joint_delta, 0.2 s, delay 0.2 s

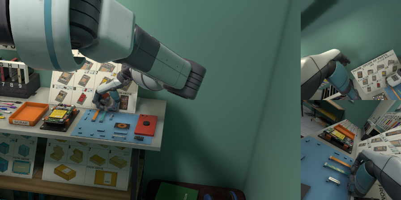R joints 61 39 -67 72 96 -56 -63, 722 -191 11, 0 0 -100, 20 98 0, 1, tips 24 43 133, 27 74 136, 9 54 92. L joints 88 23 -55 101 47 -105 58, 726 -4 509, 0 0 -100, -100 0 0, 119, tips 22 14 152, 30 -130 154, 6 -130 154. Torso joints 552. Camera -634 -375 707, 91 -1 -42, 2 -100 7

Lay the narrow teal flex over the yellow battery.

R510501504501501488506499t500500500i500500500m500500500
